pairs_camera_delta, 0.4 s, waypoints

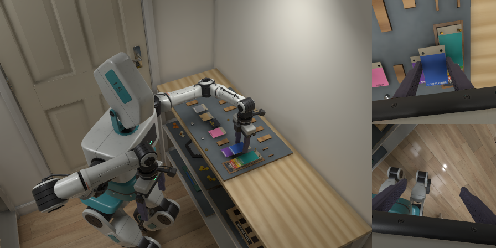R -119 286 1259, 4 74 68, -39 63 -67, 128. L 272 107 1688, 3 73 68, 42 61 -67, 57. Base. Camera 1308, -3 -73 -68

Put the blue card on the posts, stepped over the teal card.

R: position x=+0 y=+0 z=+0 rotation rx=+0.1 ry=+0.0 rz=+0.0 | L: position x=+31 y=+29 z=-25 rotation rx=-0.3 ry=+0.4 rz=-0.3 grip=-6 | base forward=+0 left=+0 turn_left=+0.0
